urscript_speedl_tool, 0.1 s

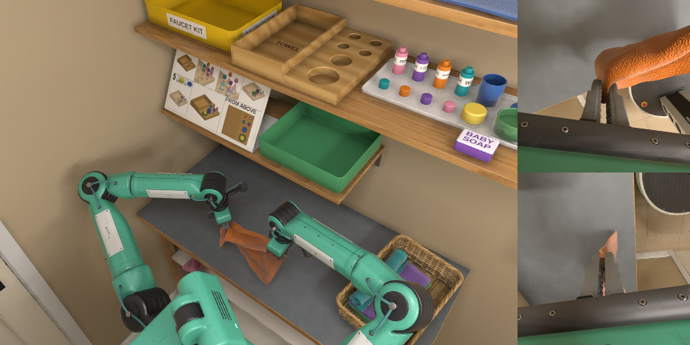R 36 1111 745, -2 99 13, -60 10 -79, 4. L -153 1155 895, 7 99 9, 31 7 -95, 7. Base. Camera 1362, -3 71 70, 100 4 0

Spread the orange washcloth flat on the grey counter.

speedl(in_tool([-0.008, 0.011, -0.057, 0.04, -0.04, 0.01]), a=5) # right
rq_move(255) # right
speedl(in_tool([-0.008, 0.004, -0.036, -0.02, -0.03, 0.00]), a=5) # left
rq_move(245) # left
set_base([0.000, 0.000, 0.00])
